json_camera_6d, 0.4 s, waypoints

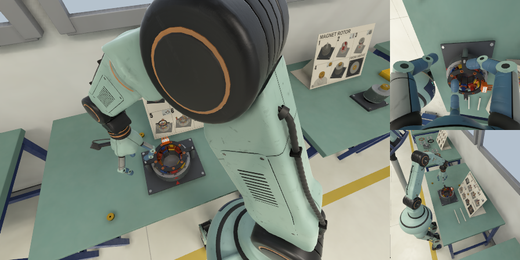R -206 111 579, 6 69 72, 30 -70 65, 56, tips 0 -45 146, 27 16 134, -28 16 134. Base. Camera 698, 0 -56 -83
{"arm": {"position": [-0.206, 0.111, 0.579], "rotation": [-0.953, -0.177, 0.245, 0.296, -0.703, 0.647], "gripper": 0.056, "thumb": [0.000, -0.045, 0.146], "index": [0.027, 0.016, 0.134], "middle": [-0.028, 0.016, 0.134]}, "base": [0.000, 0.000, 0.000]}

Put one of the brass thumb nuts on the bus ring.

{"arm": {"position": [-0.246, 0.157, 0.547], "rotation": [-0.900, 0.354, -0.256, -0.435, -0.676, 0.595], "gripper": 0.036, "thumb": [0.000, -0.026, 0.133], "index": [0.022, 0.013, 0.132], "middle": [-0.022, 0.013, 0.132]}, "base": [0.000, 0.000, 0.000]}
